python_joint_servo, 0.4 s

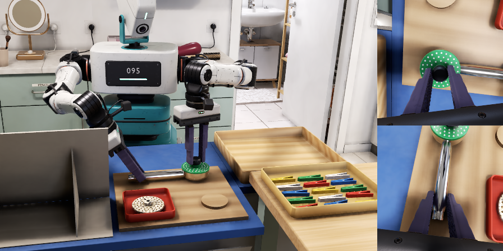R joints 83 0 -55 37 -93 91 -65, 595 50 35, -9 52 -85, 99 17 0, 25. L joints 99 30 -85 68 -86 103 64, 566 214 73, 0 0 -100, 43 -90 0, 29. Torso joints 194. Base. Camera 1777 137 634, -93 4 -35, 4 100 2
right.servo_j([1.446, -0.006, -0.967, 0.653, -1.626, 1.587, -1.128])
right.gripper.move(0.025)
left.servo_j([1.736, 0.525, -1.477, 1.180, -1.509, 1.789, 1.117])
left.gripper.move(0.029)
torso.move(0.194)
base.move(0.000, 0.000, 0.000)

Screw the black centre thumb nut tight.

right.servo_j([1.444, -0.007, -0.968, 0.650, -1.628, 1.586, -1.129])
right.gripper.move(0.000)
left.servo_j([1.723, 0.528, -1.454, 1.182, -1.521, 1.795, 0.228])
left.gripper.move(0.000)
